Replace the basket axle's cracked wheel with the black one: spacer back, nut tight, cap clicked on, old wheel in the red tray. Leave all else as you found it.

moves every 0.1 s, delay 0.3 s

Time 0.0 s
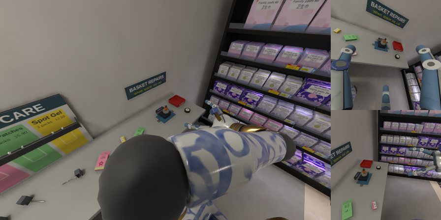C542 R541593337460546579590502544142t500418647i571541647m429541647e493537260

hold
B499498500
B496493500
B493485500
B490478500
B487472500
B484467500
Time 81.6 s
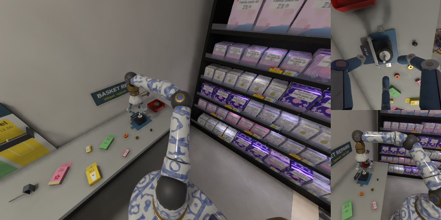C542 R450633395500600501510501400059t500462640i533518639m468519639e517575347

R500511451500498500500
R499515451499498500500
R499520455499497500500e511497493
R499528465e508503499
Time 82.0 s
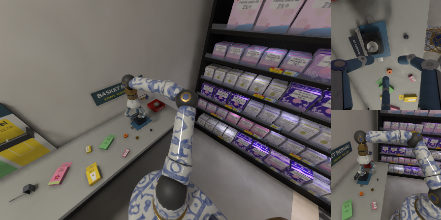C542 R450635379500600501512501401059t500463639i532519639m468519639e524569341

R499534475499498500500e503507504
R500537487e500510508
R500536494499499500500e499512510
R500526499
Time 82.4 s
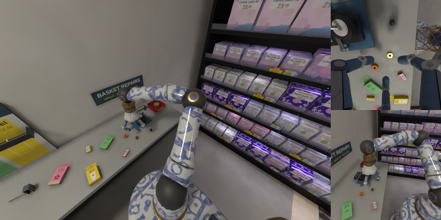C542 R450644362500600501515501401059t500463639i532519639m468519639e527569340

R500514500500499500500
R500505500
hold
hold
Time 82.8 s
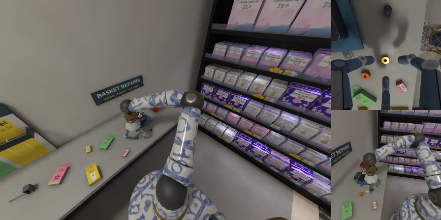C542 R450657359500600500516500401059t500463639i532519639m468519639e526572343

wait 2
R500504500t500504496i496497494m504498494
R499509499t500505494
R499513499i496498495m504498495
R499513499i496498498m504497498
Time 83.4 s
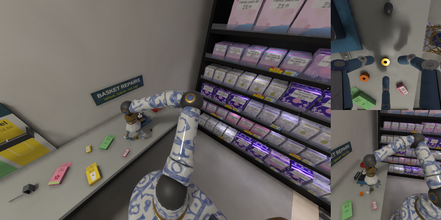C542 R450659359500600500517500401056t500464638i531518638m469518638e526573343

R499512499t500500498i496498499m504497499
R500510500t500501499
R500506500t500503500i495497500m505497500
R500503500t500504500
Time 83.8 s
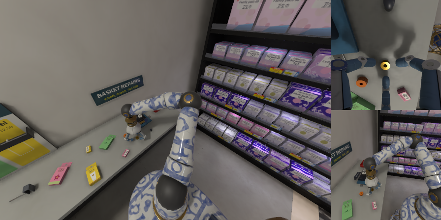C542 R449664359500600500517500401045t500468633i526515633m474515633e525575345

Ri496498500m504498500
R500502501t500503500i496498500m504498500
Rt500506500i496498500
Ri496498501m503498501
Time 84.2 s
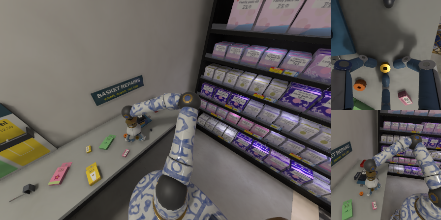C542 R449666359500600500517500401036t500471633i521512632m479512632e525575345

Rt500504500i497498501m503498501
Rt500504500i497498501m503498501
Rt500504500i496498500m504498500
Rt500504500i496498500
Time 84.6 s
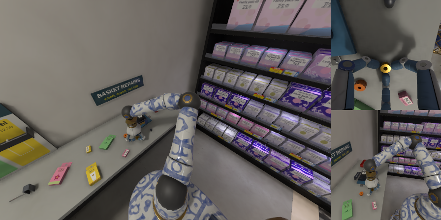C542 R449666359500600500517500401025t500477632i517510632m483510632e525575346

Rt500504501i496498501m504498501
Rt500499501i501500501
Rt500501499i499498499m501499499
Rt500503497i495496496m504497496
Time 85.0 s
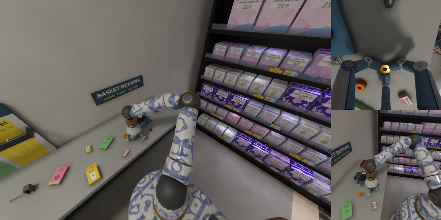C542 R449666359500600500517500401018t500481633i513509632m486508632e525575345

R501502500t500507496i491495494m507496494
hold
R500500500i493495495
R500493500
